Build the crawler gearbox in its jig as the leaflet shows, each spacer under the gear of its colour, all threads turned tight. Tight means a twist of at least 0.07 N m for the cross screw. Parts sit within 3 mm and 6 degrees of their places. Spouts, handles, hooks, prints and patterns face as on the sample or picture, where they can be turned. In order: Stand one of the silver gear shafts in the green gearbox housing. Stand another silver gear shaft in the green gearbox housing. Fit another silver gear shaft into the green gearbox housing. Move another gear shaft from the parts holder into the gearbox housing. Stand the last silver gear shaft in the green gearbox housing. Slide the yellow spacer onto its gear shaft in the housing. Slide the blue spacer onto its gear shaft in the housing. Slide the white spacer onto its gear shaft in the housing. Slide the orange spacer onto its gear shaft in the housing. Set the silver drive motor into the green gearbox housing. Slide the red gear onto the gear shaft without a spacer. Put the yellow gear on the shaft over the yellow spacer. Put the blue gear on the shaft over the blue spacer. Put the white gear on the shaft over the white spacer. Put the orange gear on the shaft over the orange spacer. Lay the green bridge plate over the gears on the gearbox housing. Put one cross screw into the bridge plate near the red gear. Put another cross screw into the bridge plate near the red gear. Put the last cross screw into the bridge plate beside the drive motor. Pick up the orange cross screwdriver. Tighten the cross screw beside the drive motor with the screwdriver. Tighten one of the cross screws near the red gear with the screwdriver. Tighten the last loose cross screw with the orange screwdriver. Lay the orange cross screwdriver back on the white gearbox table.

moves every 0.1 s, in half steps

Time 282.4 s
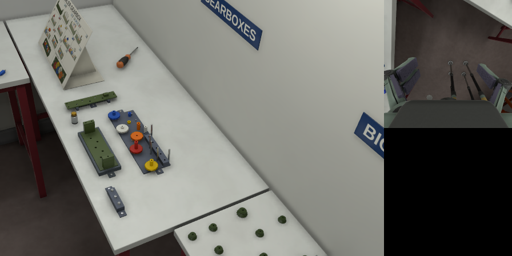C541 R348727553500600500579500438120e273690508

hold
Re499512507
Re500532518
Re502544525
Re503536521
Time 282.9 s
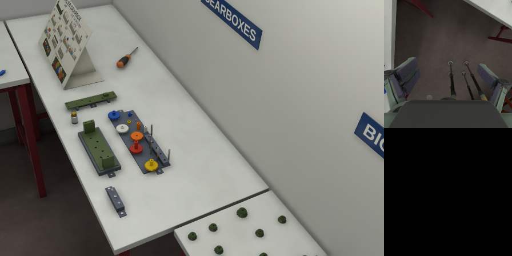C541 R348727553500600500578500438120e273696511

hold
hold
B501500500
B510501500
B524502500
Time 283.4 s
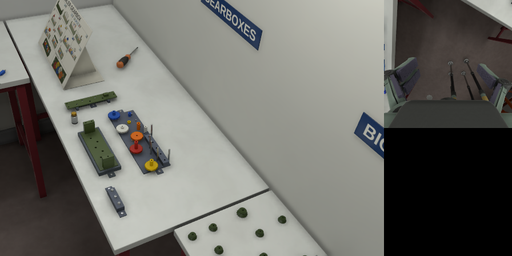C541 R349726555500600500579500438120e274698514

B540502500
B551503500
B557504500
B558504500
B551503500
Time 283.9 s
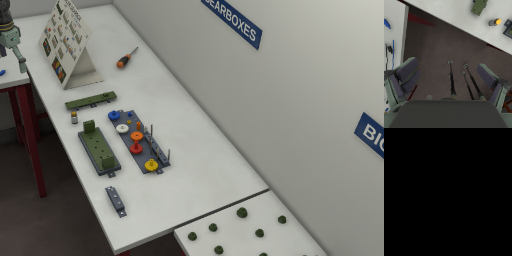C541 R365727578500600500578500438120e289698535

B541502500
B527502500
B511501500
hold
hold
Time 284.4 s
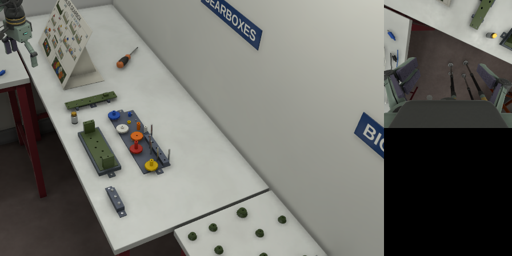C541 R370726585500600500578500438120e296698545

hold
hold
hold
hold
R512502492e504486495
R527506483500502500500e510480498
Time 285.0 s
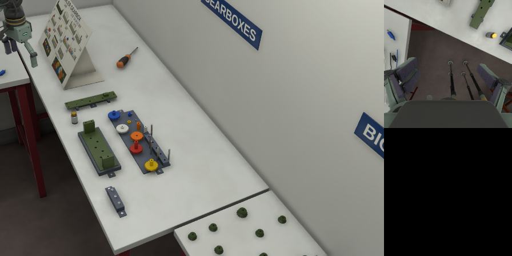C541 R371727585500600500578500438120e296697545

R551508470500506500500e522484511
R573512456500508500500e536488522
R586516449500508500500e545488527
R590516448500508500500e554488529
R593516445500508500500e557488529
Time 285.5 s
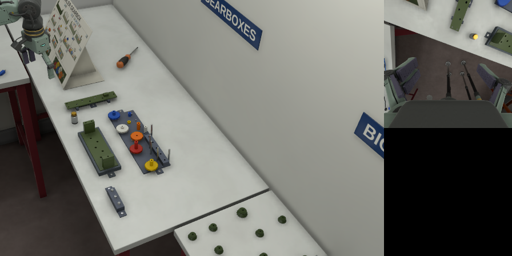C541 R390730574499600500574501433120e307693550

R593516445498508499500e565486528
R593516445498508499500
R593516445500508497500
R590516445501508498500
R593516445501508498500
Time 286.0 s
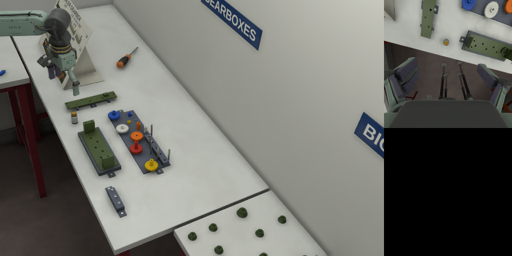C541 R415735559500600500569500428120e326690558

R592516446498508499500e592508524
R593516445498508499500e601530529
R592516446500508500500e601528522
R593516445501508498500e600512508
R594516443500510497500e598500495
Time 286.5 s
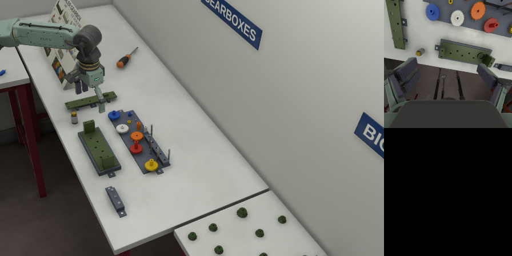C541 R440739544499600500564501423120e354693563

R589516446500508497500e593498489
R581514453500506497500
R567512460500506500500
R547508472500506500500
R528504485
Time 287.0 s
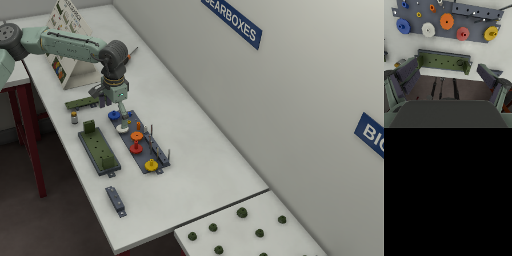C541 R459742532499600500558501419120e375694559

R512502495
hold
hold
R500500500
R500498500500500500460
R503490503500500500460
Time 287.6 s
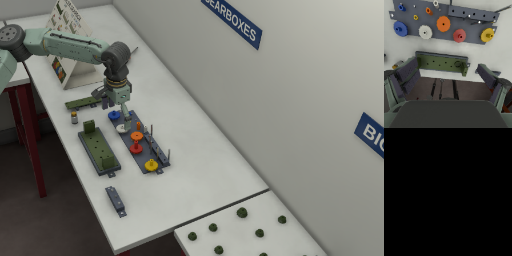C541 R461743531500600500558500419120e376694559

R509482505498502499460
R533490520500504500460e523498491
R557504537500506500460e543506486
R571518546500508500460e554518485
R577528548501508498460e560528485
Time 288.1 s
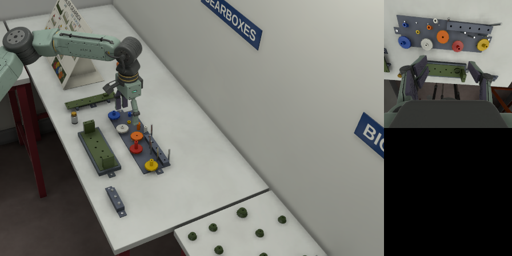C541 R472742538499600499555500416084e385696556

R577536548501508498460e562530481
R573542547501508498460e559532479
R564544542501508498460e553532479
R550540531501506498460e541526482
R532530518
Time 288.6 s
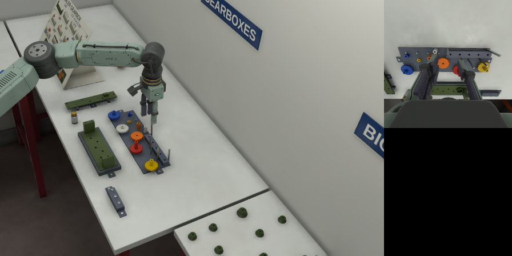C541 R489752549499600499549500413038e400704551

R517522511501502498500
R506512505
hold
hold
hold
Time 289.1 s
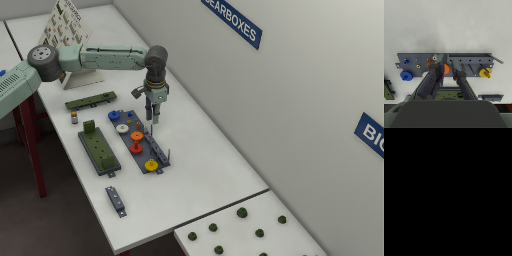C541 R491755550500600500548500412016e401706550

R503488503
R505480504
R503494503
R504514501
R503518503
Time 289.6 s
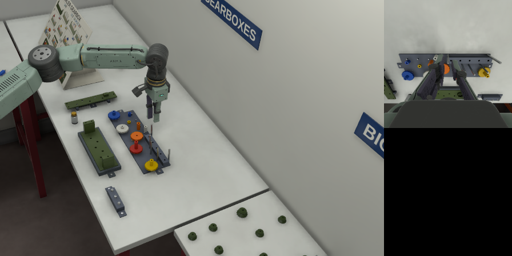C541 R492754551500600500548500412016e402706550

hold
hold
hold
R495504496
R492506494
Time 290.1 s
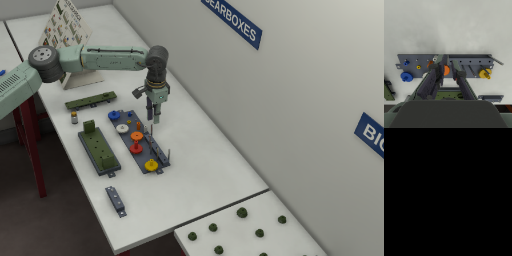C541 R491756551500600500548500412016e402706550

R494514495
R498522499
R500534500
R499538502e495512506
R499532502
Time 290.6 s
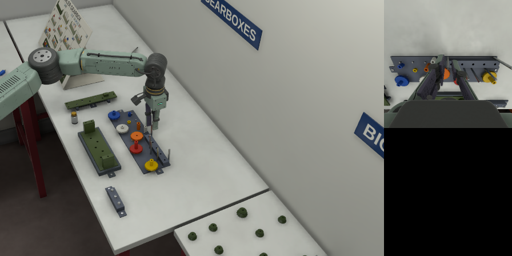C541 R491763550500600500548500412016e401709552

R500520500
hold
R500502500
R500500500500500500484
hold
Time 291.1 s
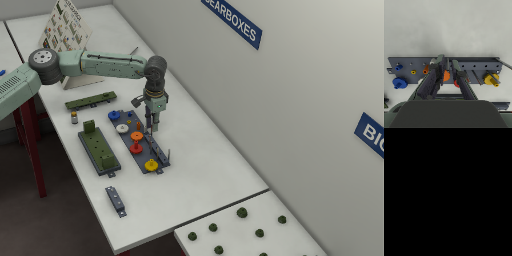C541 R491765550500600500548500412014e401710552

hold
hold
hold
hold
hold
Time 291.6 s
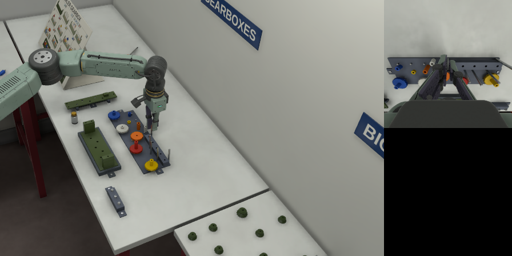C541 R491765550500600500548500412005e401710552

hold
hold
hold
R500486500
R500468500
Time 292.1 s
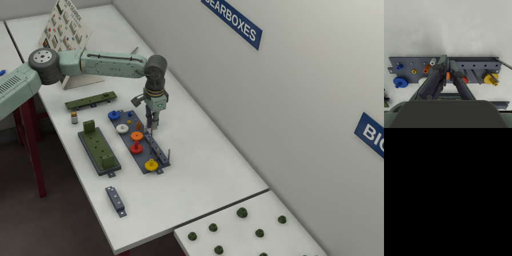C541 R491763550500600500548500412004e401710552

R493444499
R480430496
R447446492e449462520
R416476485500500500500
R398498485
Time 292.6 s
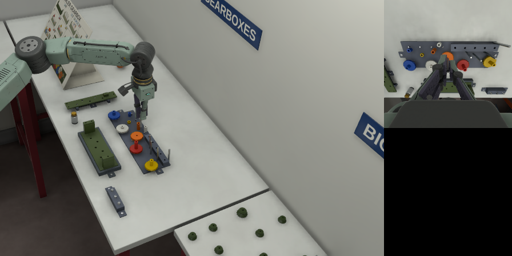C541 R478751548501600501548500412004e391702556

R396506484
R399510484e406492531
R399514484e410492524
R398516482e410500521
R399520484e411504517
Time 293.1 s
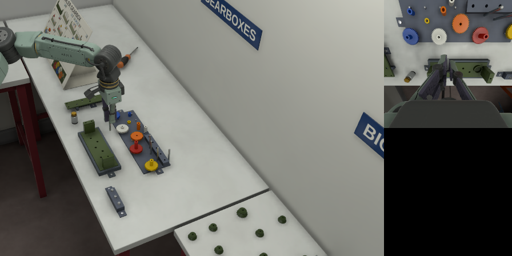C541 R451754544501600501548500412004e365701564

R409524484500500503500e420506512
R425526487e434508508
R451524490499500502500e454510506
R473520495e475506502
R490512500e492504501
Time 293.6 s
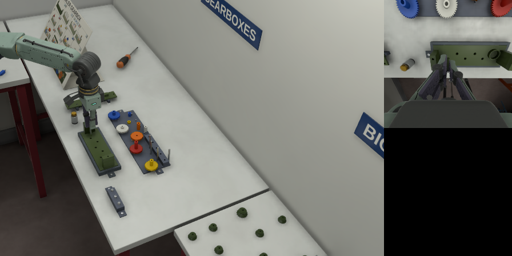C541 R437760541500600501548500412004e350702566

hold
R500500500
hold
R500502500
R500504500
R501508498
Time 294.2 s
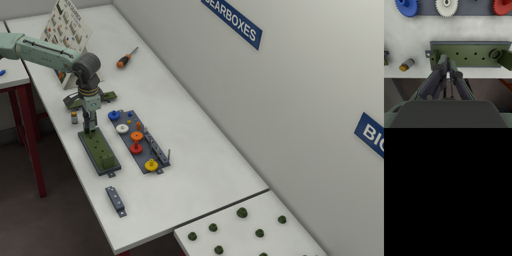C541 R437761541500600500548500412004e350703566

R501508498
R501510498
R500512500
R500516500
R500522500
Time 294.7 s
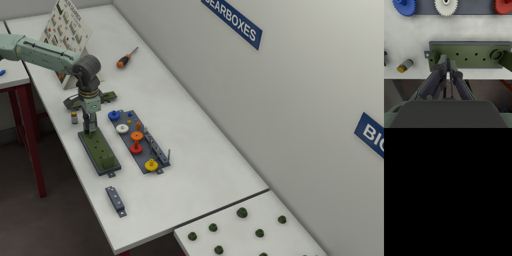C541 R437762541500600501548501412004e350704566

R500530500
R500536500
R502542501
hold
R500520500
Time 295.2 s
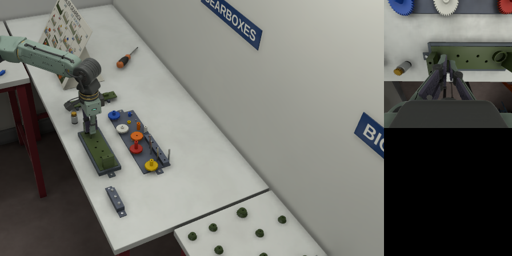C541 R437765541500600501548501412004e350705567

hold
hold
R500510500
R500504500500500500510
R500502500
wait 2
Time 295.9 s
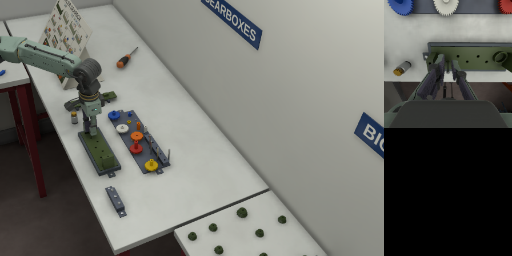C541 R437766541500600501548501412016e350706567

R500498500
R500490500
R500480500
R500470500e497478495
R500464500e497478495
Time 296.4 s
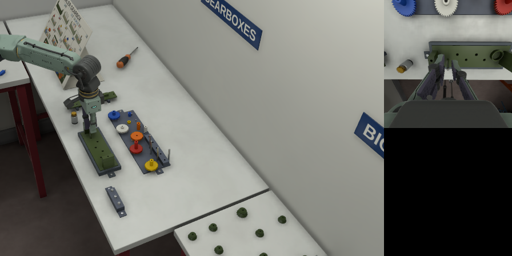C541 R437762541500600501548501412016e350703566

R500468500e498484496
R500478500500500500484
hold
R499500502
R499502502498500499500
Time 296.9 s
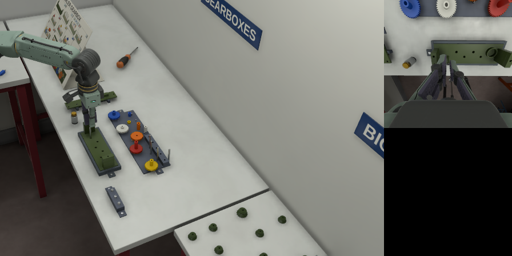C541 R437757541500600501548501412004e350701566

hold
hold
hold
hold
R500504500
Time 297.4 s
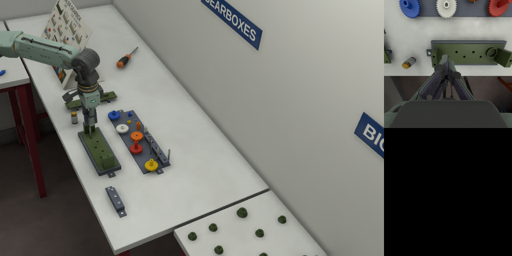C541 R436757541501600500548500412000e349702566

R500508500
R500508500
R500508500
R500508500
R500508500
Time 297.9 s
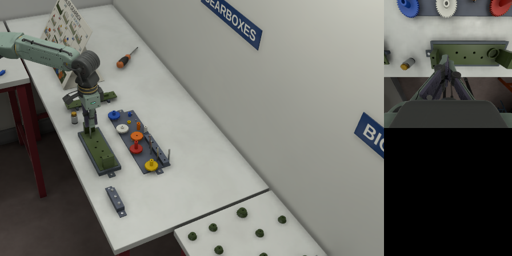C541 R436759541501600500548500412000e349703566

R500500500
hold
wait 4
R500506500500500503500
R500510500
R500516500
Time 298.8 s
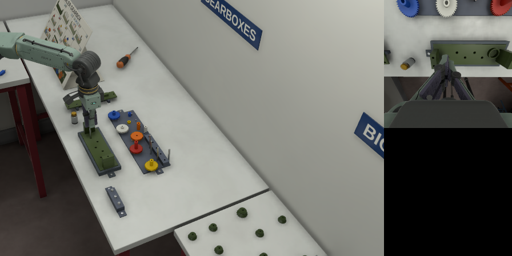C541 R436759541500600500548500412000e350702566

R500522500
R500526500
R500530500
hold
hold
R500510500
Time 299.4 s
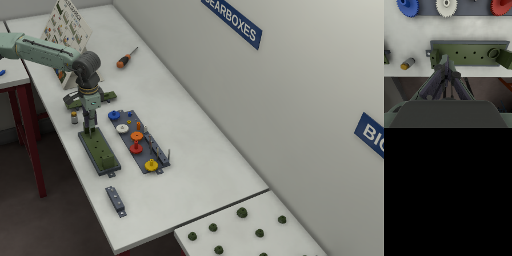C541 R436759541500600500548500412000e350703566

R500492500
R503476500
R510466498500500500516
R542472493e539480494
R576480493e574482489
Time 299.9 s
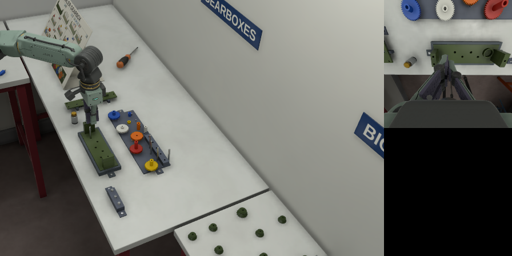C541 R440754541499600500548500412002e354700565

R597486490e592488486
R603492489e601498482
R605498489e599504478
R607504490e598510472
R603508492e592510467
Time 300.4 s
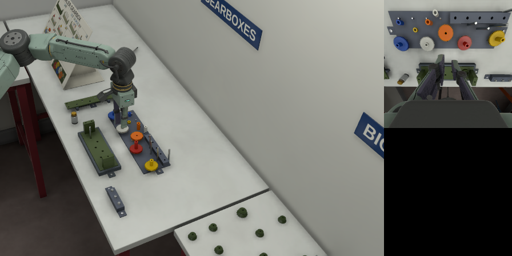C541 R467752538499600500548500412016e381700560

R601510491e592512462
R593514491e580512460
R579518493
R555518496
R531516497
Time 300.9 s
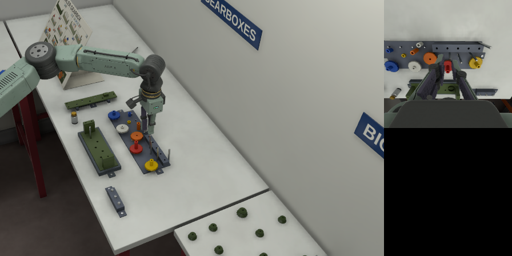C541 R489755536498600500548501412016e401703550

R513510500
hold
hold
hold
R500510500
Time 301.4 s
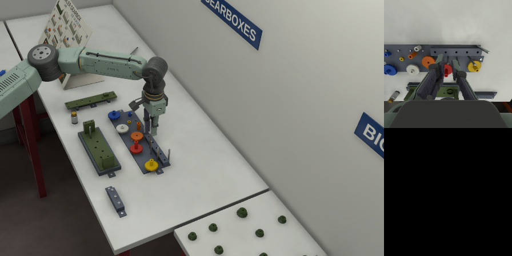C541 R490757536499600500548501412016e402704550

R500520500500500497500
R499530502
R499534502
R500530500
R500520500
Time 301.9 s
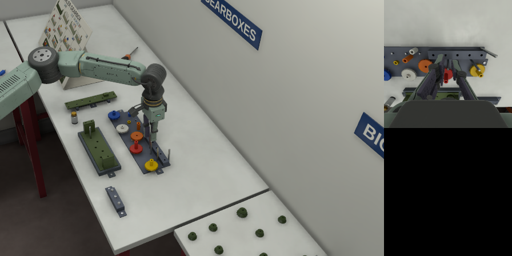C541 R490764536500600500548500412016e401708551

R500508500
hold
hold
R500500500500500500484
hold
hold
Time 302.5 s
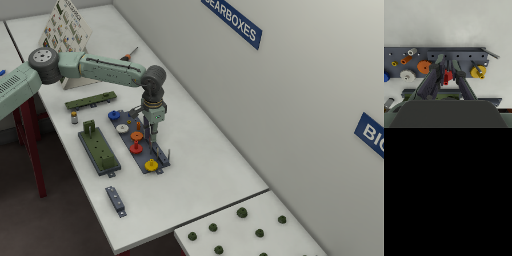C541 R490765536500600500548500412012e401709552

hold
hold
hold
hold
hold
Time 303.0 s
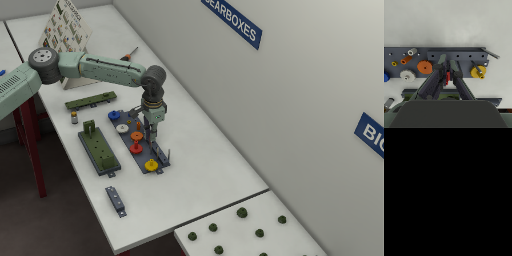C541 R490765536500600500548500412005e401709552

hold
hold
R500484500
R498464499e499478494
R487438500500504500500e494464495
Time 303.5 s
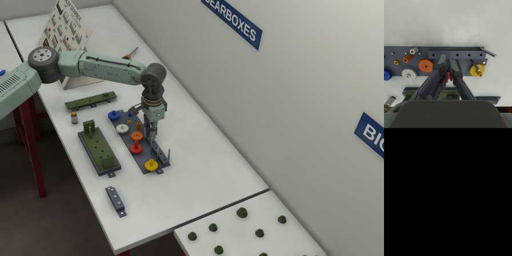C541 R490761536501600500548500412004e401707551

R472426500500510500500e477460502
R442450501500522500500e450472523
R411482501500534503500e426486540
R397504502500538503500e409500547
R393512500499540502500e407506543
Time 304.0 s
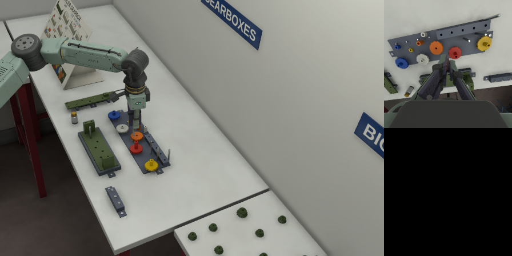C541 R473751536501600501528501404004e385701558

R395518498499540502500e408512538
R393524500500540503500e408516533
R406526500500534503500e417516525
R418530502499530502500
R445526501499522502500
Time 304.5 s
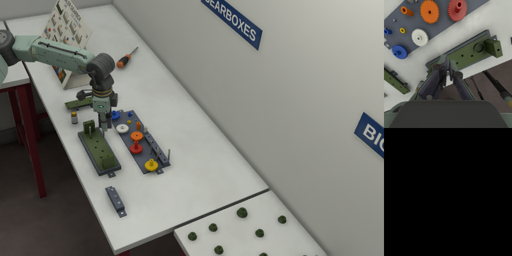C541 R447757536501600501495501400004e362705566

R470524499499512502500
R488514498
R497504500499502502500
R500500500
hold
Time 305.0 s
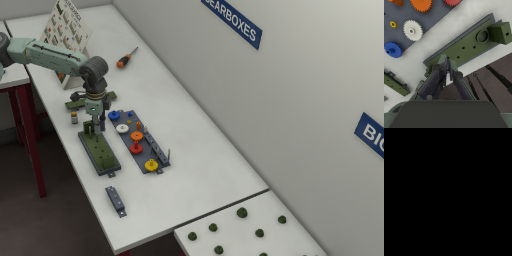C541 R443760536500600500489500401004e359707567

hold
hold
R500504500
R500508500
R500510500
R500512500
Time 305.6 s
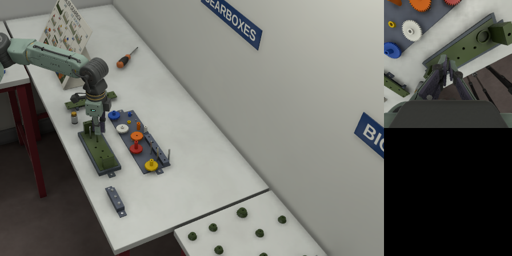C541 R443762536500600500489500401004e359708567

R500516500
R500520500
R500528500500500500500
R500524500
R500518500
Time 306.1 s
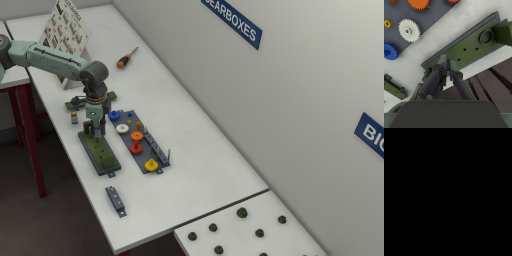C541 R443764536500600501489501401004e359709568

hold
hold
R500510500
R500504500500500500510e498494499
R500502500
hold
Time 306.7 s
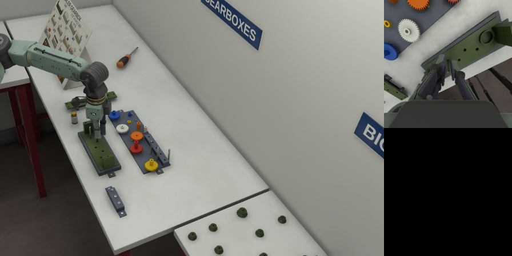C541 R443765536500600501489501401015e359709567

hold
R500496500
R500486500
R500470500
R500444500
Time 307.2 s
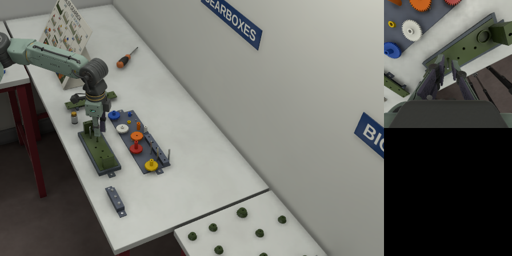C541 R443760536500600501489501401016e359708567

R506424499e506462489
R534434494e534460484
R566456487
R588484485499500502500
R595500486
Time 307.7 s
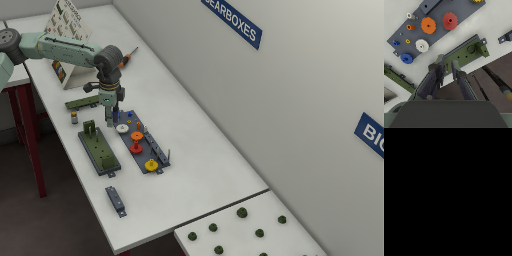C541 R458748534500600500489500401016e371701563

R601508482e595502470
R599512481e588504466
R599518481e589510462
R594522484e582516461
R585526485e572514461
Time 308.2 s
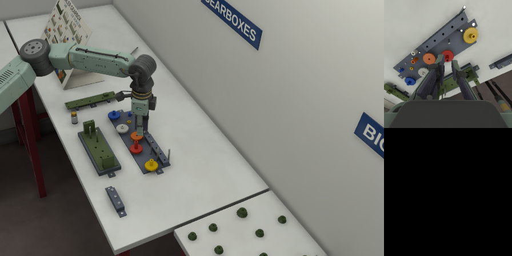C541 R483752529499600500489500401016e395703554

R571528489
R548524493
R525520498
R508512499
hold
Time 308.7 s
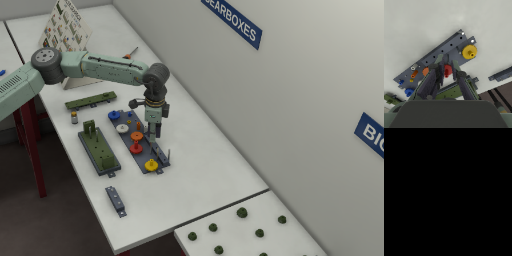C541 R492757527500600500489500401016e405706548

hold
hold
R500510500
R502520501
R502530501
R500534500
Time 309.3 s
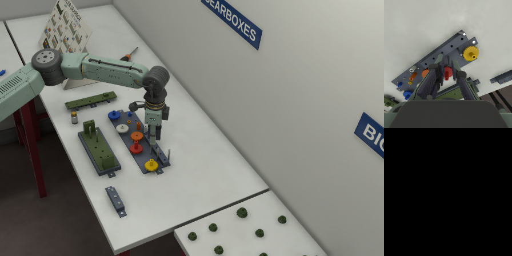C541 R492760528500600501489500401016e405708549

R498530499
R500520500
R500510500
hold
R500500500
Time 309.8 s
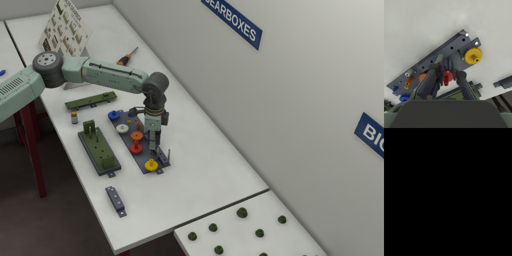C541 R492765527500600501489500401016e405711549

R500500500498500499484
hold
hold
hold
hold
